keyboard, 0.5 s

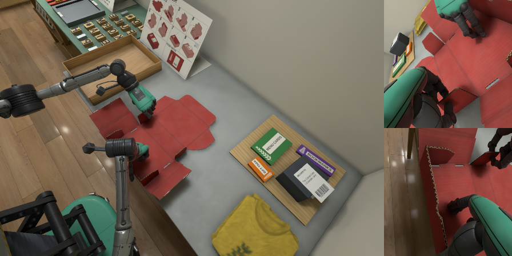R -182 698 259, -1 94 -35, 2 35 94, 93, tips 12 -6 124, 24 106 124, 7 99 126, -10 41 66, -22 39 60. L -161 688 485, 12 99 11, -67 0 74, 0, tips 17 -36 106, 19 -50 108, 6 -45 62, -10 -43 56, -22 -42 51. Base. Camera 734, 4 85 52, 100 -4 0

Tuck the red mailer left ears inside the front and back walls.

R> d1 z3 thumb 3 -6 -2 middle -1 6 -4
